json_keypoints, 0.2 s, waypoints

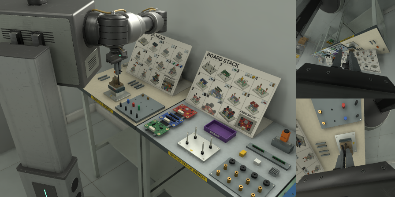R 487 -107 1019, 0 0 -100, -85 53 0, 4. L 398 309 1107, 0 -71 -71, 100 0 0, 22. Base. Camera -860 -622 1774, 81 21 -54, 24 -97 -1
{"right": {"points": [487.1, -106.5, 1138.9, 497.9, -113.1, 1018.9, 477.1, -100.2, 1018.8]}, "left": {"points": [398.4, 393.5, 1192.1, 419.0, 308.7, 1107.2, 377.4, 308.6, 1107.4]}, "base": [0.0, 0.0, 0.000]}

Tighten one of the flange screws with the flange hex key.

{"right": {"points": [488.9, -107.9, 1135.8, 493.5, -116.3, 1015.7, 483.0, -99.2, 1015.8]}, "left": {"points": [398.9, 393.3, 1192.0, 419.5, 308.4, 1107.0, 377.9, 308.4, 1107.2]}}
